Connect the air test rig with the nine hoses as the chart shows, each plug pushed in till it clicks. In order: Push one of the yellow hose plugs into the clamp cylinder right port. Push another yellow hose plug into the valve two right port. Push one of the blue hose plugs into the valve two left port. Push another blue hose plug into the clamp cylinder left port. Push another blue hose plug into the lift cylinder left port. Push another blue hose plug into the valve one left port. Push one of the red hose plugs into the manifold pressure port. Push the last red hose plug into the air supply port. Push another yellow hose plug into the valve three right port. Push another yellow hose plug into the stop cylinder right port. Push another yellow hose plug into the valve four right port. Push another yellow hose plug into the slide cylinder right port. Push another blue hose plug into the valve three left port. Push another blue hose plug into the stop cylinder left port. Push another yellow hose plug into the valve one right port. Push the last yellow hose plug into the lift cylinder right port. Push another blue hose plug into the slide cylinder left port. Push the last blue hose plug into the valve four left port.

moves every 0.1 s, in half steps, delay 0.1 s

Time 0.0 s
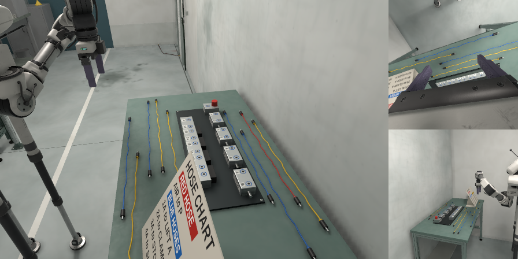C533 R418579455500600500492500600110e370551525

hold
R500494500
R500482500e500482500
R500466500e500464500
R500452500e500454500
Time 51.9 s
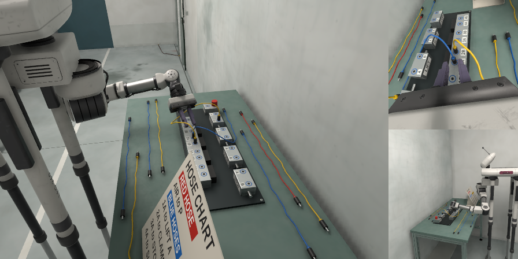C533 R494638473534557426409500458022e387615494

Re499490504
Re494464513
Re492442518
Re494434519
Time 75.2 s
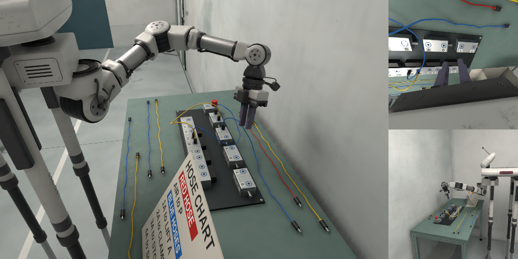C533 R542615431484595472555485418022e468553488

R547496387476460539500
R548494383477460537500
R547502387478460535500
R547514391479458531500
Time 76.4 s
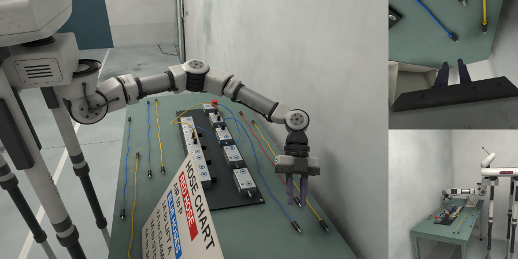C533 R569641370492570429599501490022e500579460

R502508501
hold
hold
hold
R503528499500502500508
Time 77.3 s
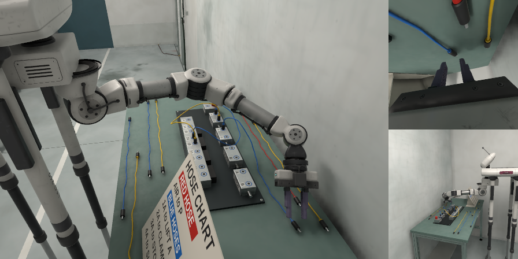C533 R571652370493571430600500490030e501587457

R500526500
hold
R500504500
hold
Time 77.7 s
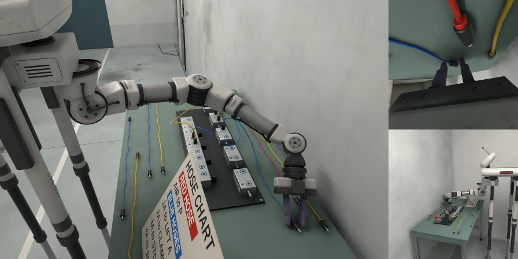C533 R571658369493570429599500490030e501590455

R500502500500500500470
hold
hold
hold
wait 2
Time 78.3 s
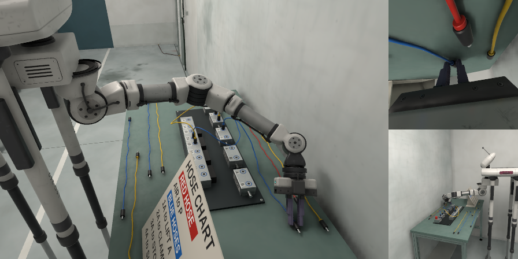C533 R571658369493570429599500490013e501590455

hold
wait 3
R497472509504504499500
R492440523507512498500
R482416540515526492500
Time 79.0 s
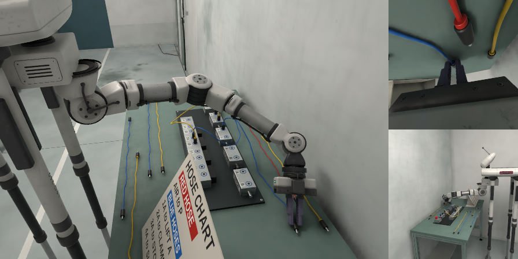C533 R571657370492571430599500489012e501589456

R469410553523540489500
R463406559527548488500
R462408561527550488500
R461416565528552486500
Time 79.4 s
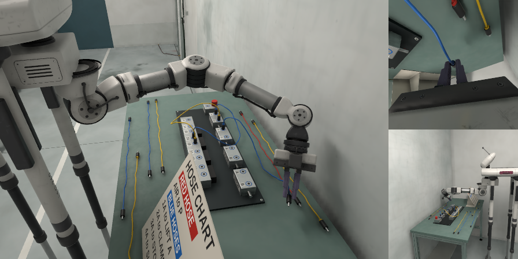C533 R565638380482581445593496464012e500572458

R462426569527552484500
R459440573523550482500
R458454574520550479500
R456474580516552478500e454460548
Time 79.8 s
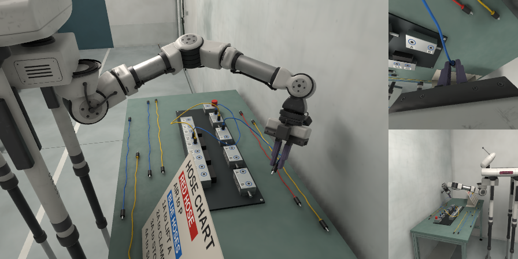C533 R557622395476592469573496432012e495557461

R454488581515552475500e449488565
R453496583513550475500e440496573
R453500583511550474500e435504575
R453500583509550473500e428514577
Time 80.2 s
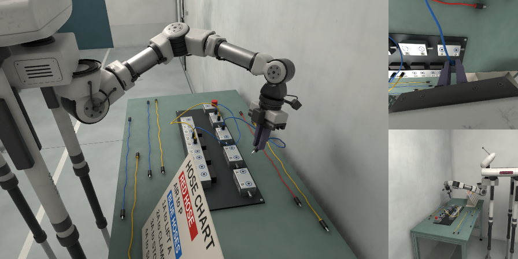C533 R547618412486598488542495409013e484551474

R454500581508550471500e416512575
R456500580505550472500
R454500580503550473500
R453500577498550474500
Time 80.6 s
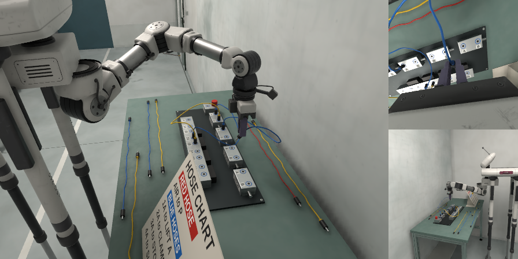C533 R537618430504600496504495400013e466554490

R454498575494550473500
R454498575490550473500e366544552
R452498573487550475500e366552539
R452498573487550475500e370570528
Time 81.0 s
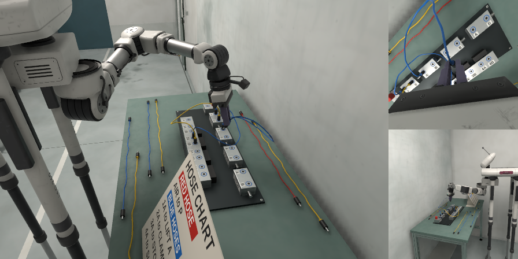C533 R526618446521597487466495406013e439561503

R452498573487550475500e380586517
R450502572485552476500
R448506573484552478500
R443518574484552480500
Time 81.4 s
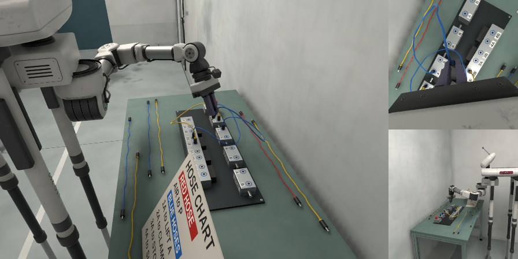C533 R515617462531589468433496426013e412578507

R442530573482552483500
R439544574479552487500
R439554574478552490500
R443558567482548492500
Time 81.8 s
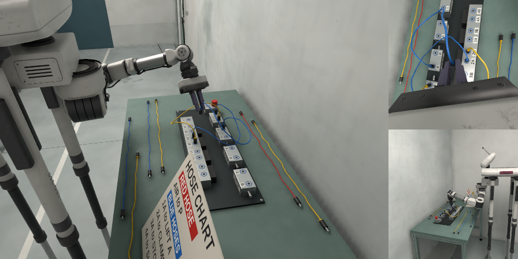C533 R503623478526579444410499457013e400597504

R452558554485538495500
R473556531492522497500
R492552512497510501500
R500532500
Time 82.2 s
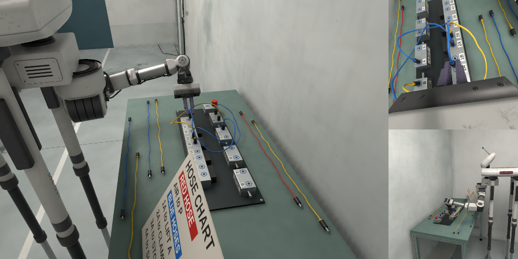C533 R493635489513570430402501482013e400606502

R501512498
R500502500
hold
hold
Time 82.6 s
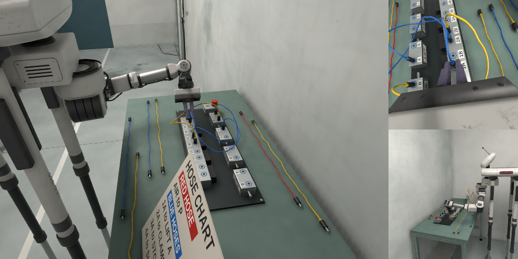C533 R493639489511570430401500484013e401608501

hold
hold
R500506500
R500510500
R500512500
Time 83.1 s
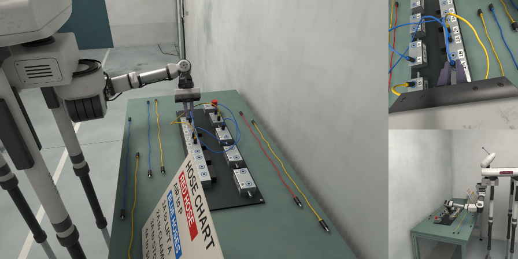C533 R493640489511570430401500484013e401608501

R500512500
R500512500
R500512500
R500512500
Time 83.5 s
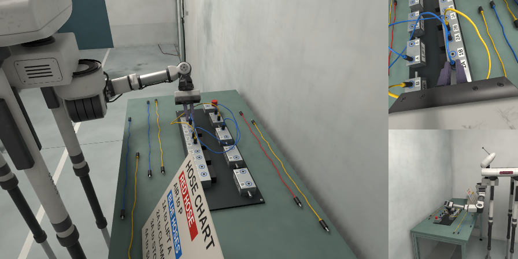C533 R493642489512570430401500483013e401609501

hold
hold
hold
R500512500
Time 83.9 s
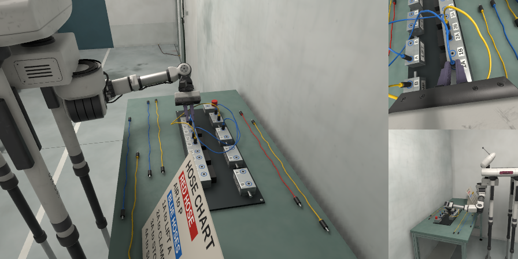C533 R493643489512570430401500483012e401610501

R500520500
R500526500
R500530500
hold
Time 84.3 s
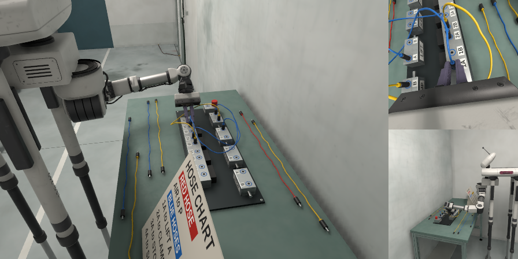C533 R493645489512569429401500484012e401611500

hold
R500508500
R500498500
R500494500
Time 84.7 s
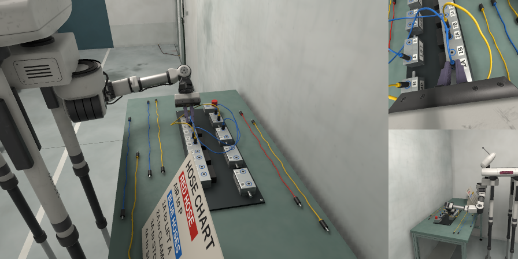C533 R493645489512570429401500484012e401611500

hold
hold
R500494500501500498510
hold
